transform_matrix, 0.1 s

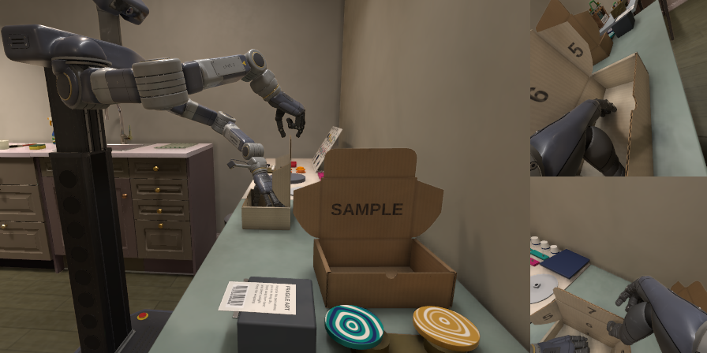R 595 -3 297, -1 34 -94, 100 5 1, 17, tips 15 24 125, 15 69 125, 7 43 75, -10 40 66, -21 39 60. L 500 76 10, 1 -1 -100, -56 83 -1, 96, tips 15 20 118, 21 -111 120, 4 -116 119, -12 -116 116, -28 -113 96. Base. Camera 614 -932 357, -11 97 -21, 99 11 -1
right matrix: -0.045 0.999 -0.011 0.595 0.938 0.046 0.344 -0.003 0.344 0.005 -0.939 0.297; gripper: 0.017; thumb: 0.015 0.024 0.125; index: 0.015 0.069 0.125; middle: 0.007 0.043 0.075; ring: -0.010 0.040 0.066; little: -0.021 0.039 0.060
left matrix: -0.829 -0.560 0.011 0.500 -0.560 0.829 -0.006 0.076 -0.005 -0.011 -1.000 0.010; gripper: 0.096; thumb: 0.015 0.020 0.118; index: 0.021 -0.111 0.120; middle: 0.004 -0.116 0.119; ring: -0.012 -0.116 0.116; little: -0.028 -0.113 0.096
base: 0.000 0.000 0.000

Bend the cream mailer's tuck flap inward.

right matrix: -0.034 0.999 -0.017 0.595 0.939 0.037 0.343 -0.001 0.343 -0.004 -0.939 0.290; gripper: 0.014; thumb: 0.015 0.028 0.124; index: 0.015 0.066 0.124; middle: 0.006 0.044 0.074
left matrix: -0.831 -0.556 0.005 0.498 -0.556 0.831 -0.005 0.077 -0.001 -0.007 -1.000 0.000; thumb: 0.015 0.012 0.120; index: 0.021 -0.110 0.121; middle: 0.004 -0.113 0.121
